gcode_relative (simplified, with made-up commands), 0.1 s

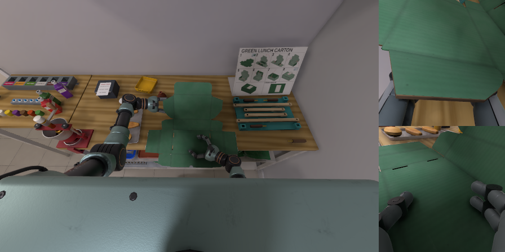R 391 -30 19, 56 78 -29, 83 -54 13, 79, tips 0 -49 146, 12 47 146, -12 48 147. L 594 104 118, 23 -89 -39, -77 8 -64, 0, tips 0 4 144, 12 -3 146, -12 -3 146. Base. Head 1 62. Camera 115 2 760, 47 0 -88, 1 -100 0

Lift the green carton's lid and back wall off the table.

T1 G91 G1 X0.0 Y0.0 Z0.0 A0.0 B0.0 C0.0 S80.5
T2 G91 G1 X-6.6 Y-2.3 Z5.7 A0.9 B-2.6 C-2.4 S0.0
T2 M100 (thumb) 0.0 -8.6 -6.9
T2 M100 (index) 0.0 6.8 -4.9
T2 M100 (middle) 0.0 6.8 -4.8
